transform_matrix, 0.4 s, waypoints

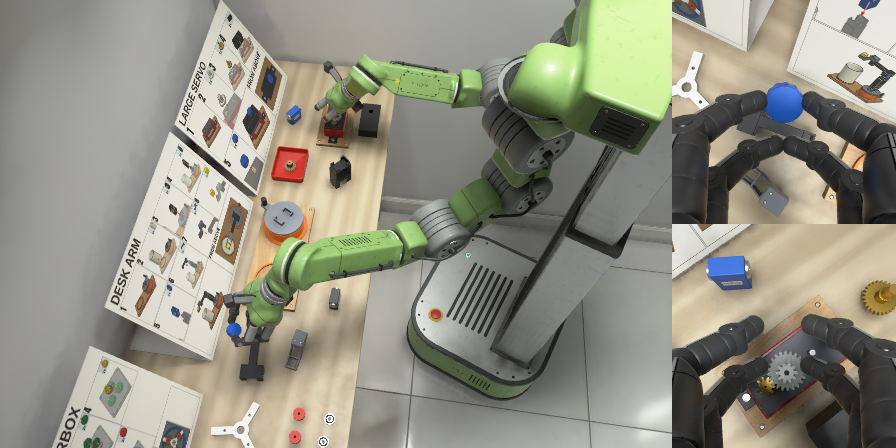R 604 -6 74, 53 -13 -84, -23 -97 1, 27, tips 18 -22 147, 18 21 147, -18 21 146, -18 -21 146. L 416 639 154, 37 39 -85, 73 -68 0, 23, tips 18 20 146, 18 -20 146, -18 -7 142, -18 7 142. Base. Camera 14 884 1276, 28 -42 -86, -86 -51 -3
right matrix: 0.821 -0.225 0.525 0.604 -0.187 -0.974 -0.126 -0.006 0.540 0.005 -0.842 0.074; gripper: 0.027; thumb: 0.018 -0.022 0.147; index: 0.018 0.021 0.147; middle: -0.018 0.021 0.146; ring: -0.018 -0.021 0.146
left matrix: 0.579 0.729 0.365 0.416 0.618 -0.685 0.386 0.639 0.531 0.002 -0.847 0.154; gripper: 0.023; thumb: 0.018 0.020 0.146; index: 0.018 -0.020 0.146; middle: -0.018 -0.007 0.142; ring: -0.018 0.007 0.142
base: 0.000 0.000 0.000

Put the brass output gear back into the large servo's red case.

right matrix: 0.820 -0.225 0.526 0.603 -0.187 -0.974 -0.126 -0.007 0.541 0.005 -0.841 0.086; gripper: 0.022; thumb: 0.018 -0.018 0.145; index: 0.018 0.015 0.145; middle: -0.018 0.015 0.144; ring: -0.018 -0.016 0.144
left matrix: 0.579 0.729 0.365 0.415 0.618 -0.685 0.386 0.638 0.531 0.003 -0.847 0.154; gripper: 0.008; thumb: 0.018 0.007 0.142; index: 0.021 -0.004 0.140; middle: -0.018 -0.004 0.141; ring: -0.018 0.004 0.141
